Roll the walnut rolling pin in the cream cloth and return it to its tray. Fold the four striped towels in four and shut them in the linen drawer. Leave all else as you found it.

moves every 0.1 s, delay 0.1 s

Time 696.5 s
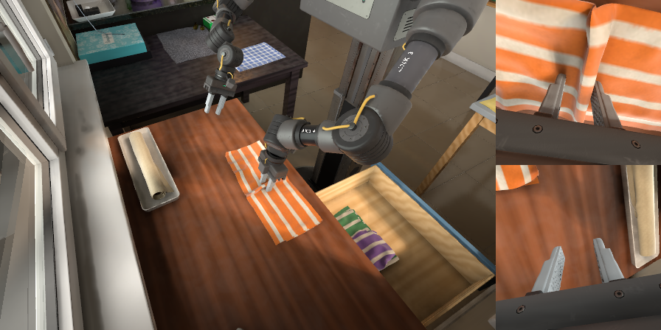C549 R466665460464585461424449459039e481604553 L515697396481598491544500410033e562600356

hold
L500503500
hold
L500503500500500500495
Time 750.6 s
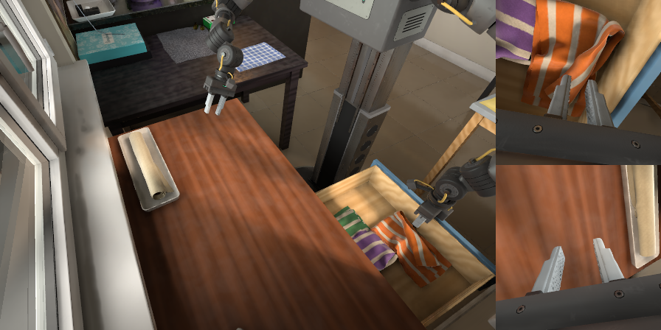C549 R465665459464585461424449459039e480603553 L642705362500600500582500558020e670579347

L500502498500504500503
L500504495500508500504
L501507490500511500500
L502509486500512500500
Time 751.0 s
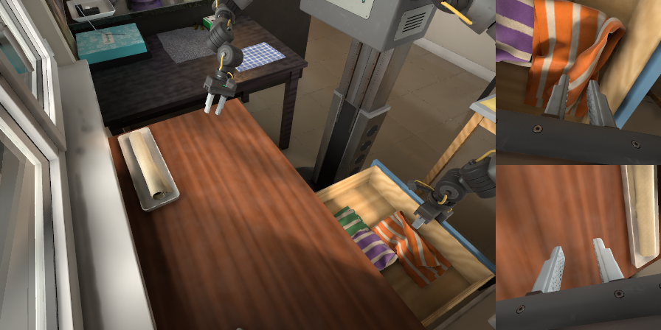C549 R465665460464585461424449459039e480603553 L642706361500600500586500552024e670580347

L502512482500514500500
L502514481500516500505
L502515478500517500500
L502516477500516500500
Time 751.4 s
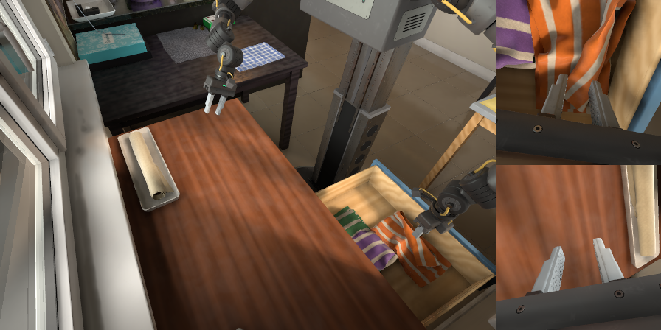C549 R466665460464585461424449459039e480603553 L643711354500600500594500533029e668583347

L502515478500516500500
L502515479500516500504
L502513481500515500500
L502511484499514500500
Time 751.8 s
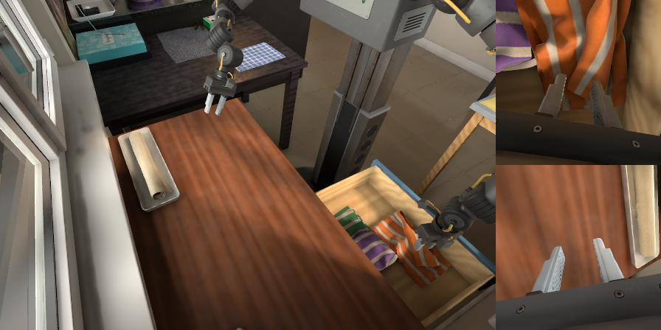C549 R466665460464585461424449459039e480603553 L644718345499600500599500511033e664587347

L501508489499512500500
L501505492500510500500
hold
L500500498500502499503
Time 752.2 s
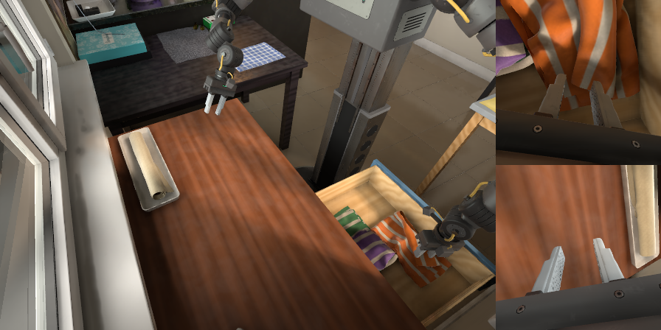C549 R466665460464585461424449459039e480603553 L645721341500600500600500496033e662590347

hold
hold
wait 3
L500505501
L500510501
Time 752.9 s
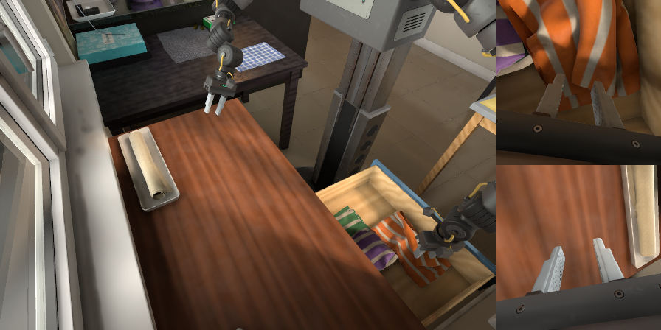C549 R466665460464585461424449459039e480603553 L644721341500600500600500495036e661591347

L500516501
L501519501
L501518501
L500513501
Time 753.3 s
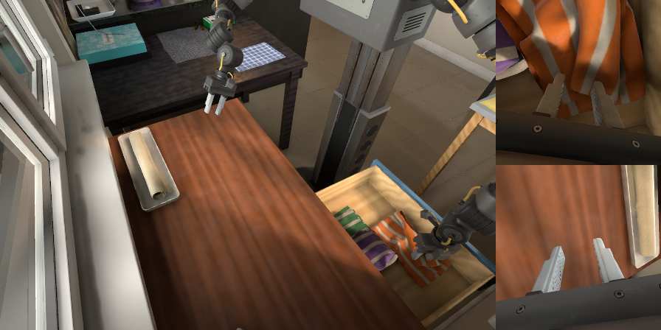C549 R466665460464585461424449459039e480603553 L645726341500600500600500495036e659596350

L500507501
hold
hold
hold
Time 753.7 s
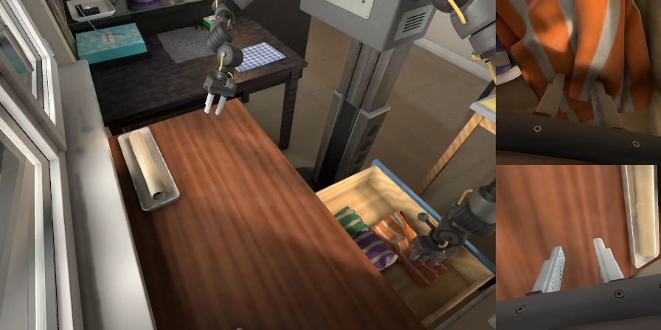C549 R465665460464585461424449459039e480603553 L645730341500600500600500495036e657600352

hold
L500502500
L500503499500499501500
L500503500
L501503499
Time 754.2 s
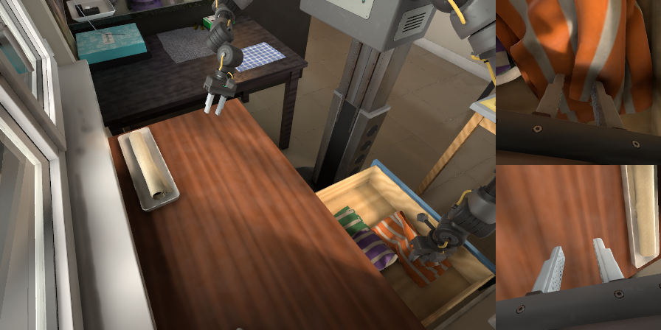C549 R465665460464585461424449459039e480603553 L645731341500600500600500496036e657600352

L500503500
L500503500
L500500500
hold
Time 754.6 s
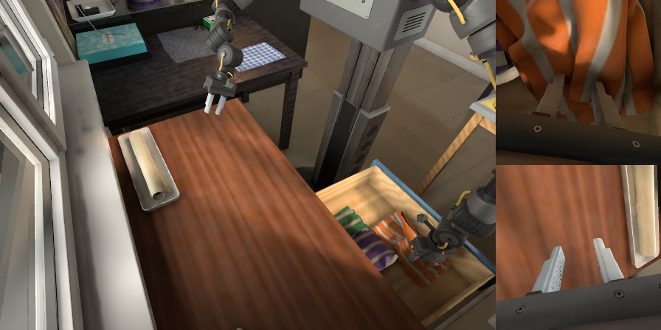C549 R465665460464585461424449459039e480603553 L645732341500600500600500496036e657601353

hold
hold
hold
hold
L500500500499500500493
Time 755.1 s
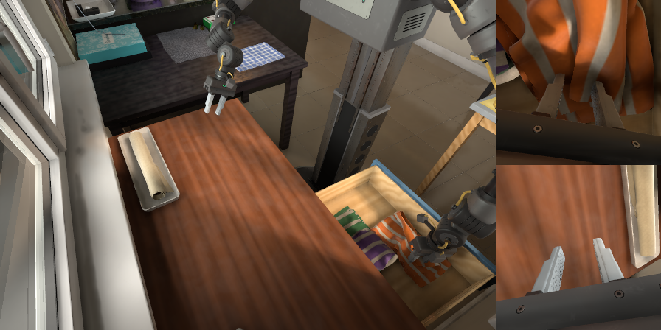C549 R466665460464585461424449459039e480603553 L645731341500600500600500496036e657601353

L500500500499501499490
L501500500
L500500500500500500493
L502500500
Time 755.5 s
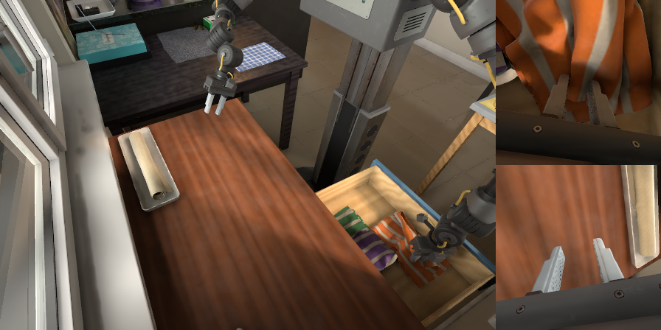C549 R466665460464585461424449459039e480603553 L645731341501600499600499495020e657601353

L502500500500500500496
L503500500
L502500500500500500494
L503500500
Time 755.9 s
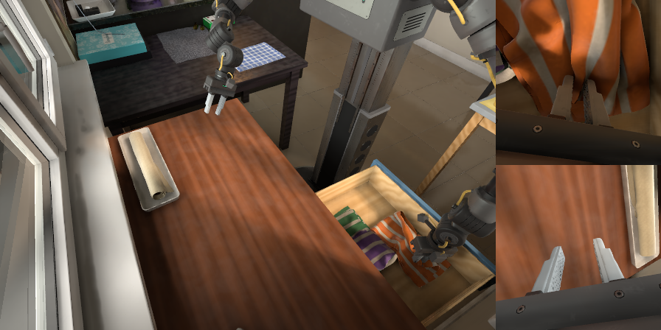C549 R465665460464585461424449459039e480603553 L646731341501600499600499495010e657601353

L502500500500500500497
L502500500
L501500500500500500495
L502500500
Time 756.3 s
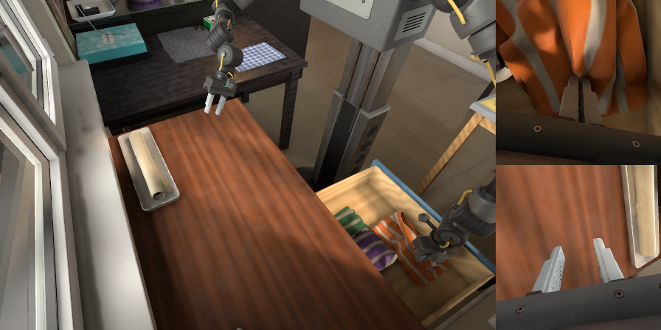C549 R465665460464585461424449459039e480603553 L646731341500600499600499495002e657601353

hold
L501499500
hold
hold
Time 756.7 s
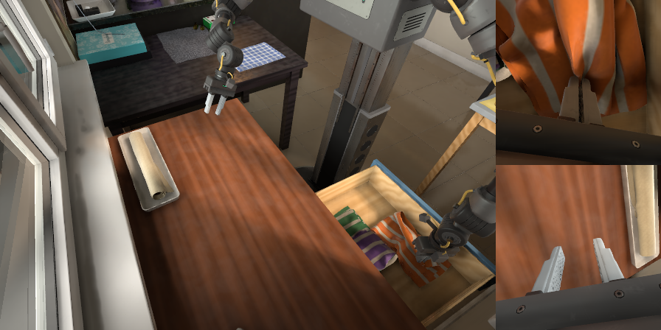C549 R465665460464585461424449459039e480603553 L647731341501600499600499495002e658601353

L500499500
L501495500
L502490500
L504486500
L505484500
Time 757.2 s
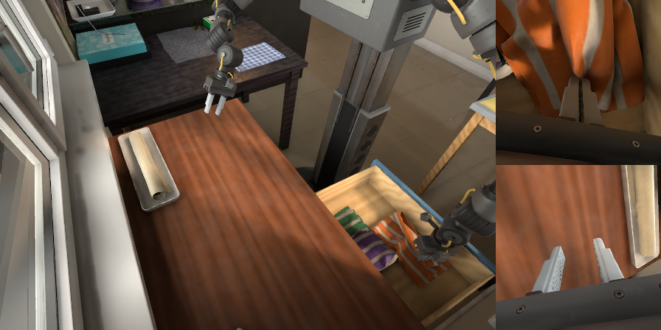C549 R465665460464585461424449459039e480603553 L647729341501600499600499495002e659598352

L507485500
L507487500
L504492500
hold
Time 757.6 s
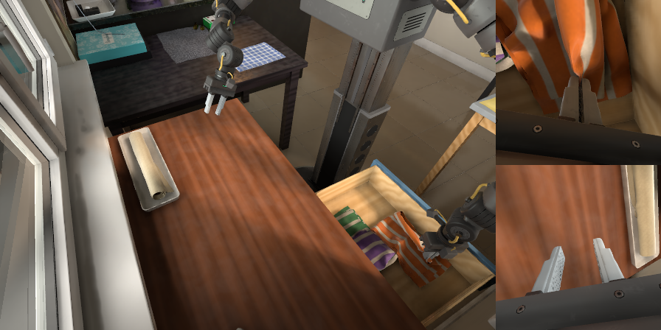C549 R466665460464585461424449459039e480603553 L650723341501600499600499495002e662592349

hold
hold
L503499500500496501500
L506497499500491502500
L511494497500486503500
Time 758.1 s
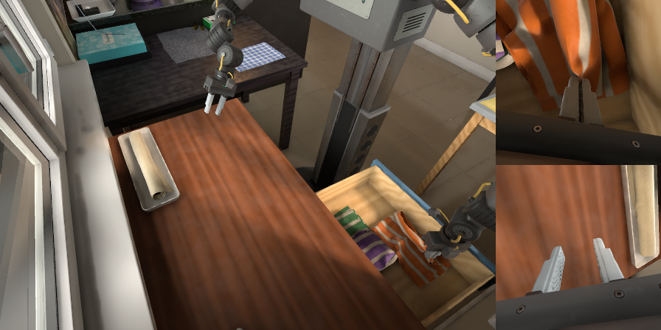C549 R465665460464585461424449459039e480603553 L650722341500600499600500497002e663591349

L515492496500484503500
L516493496500483504500
L515495496500484503500
L513498497500487501500
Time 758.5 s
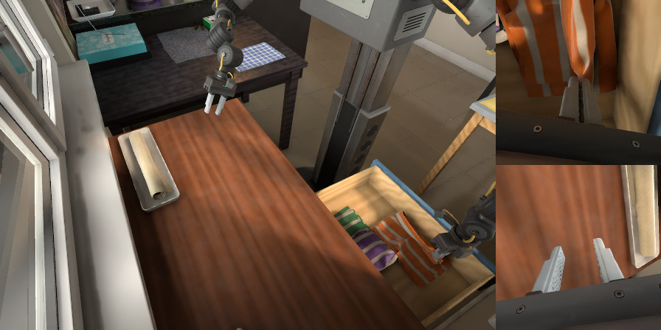C549 R466665460464585461424449459039e480603553 L656720339496600499598504518002e667588350

L513501497501490499500
L512504497501491498500
L512505497501491498500
L511506498500492498500
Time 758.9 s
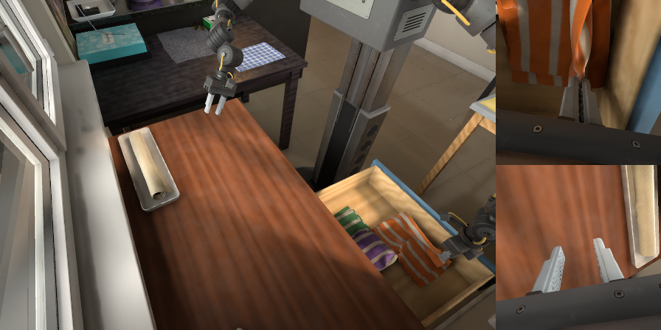C549 R465665460464585461424449459039e480603553 L661720338496600499594504533002e668589351

L509506499500493498500
L507505499501494498500
L505503498501494498500
hold
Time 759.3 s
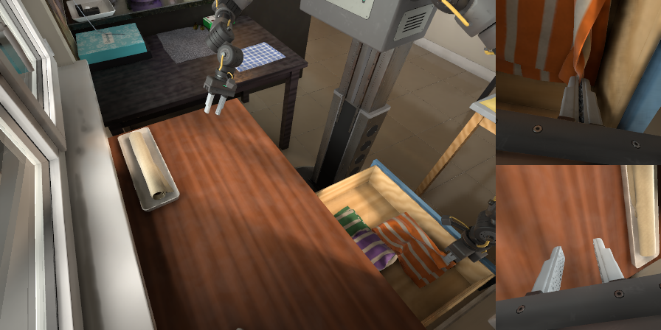C549 R466665460464585461424449459039e480603553 L664722337499600500591502542002e667591353

hold
hold
L502501500
L504502500500500500510
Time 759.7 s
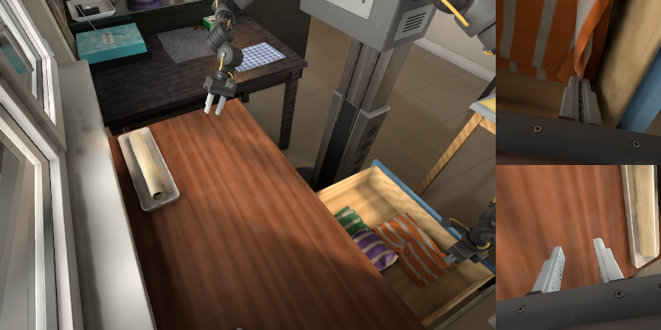C549 R465665460464585461424449459039e480603553 L665723337500600500589500546002e667592353

L503502500500500500506
L500501500499500500510
hold
L498500500
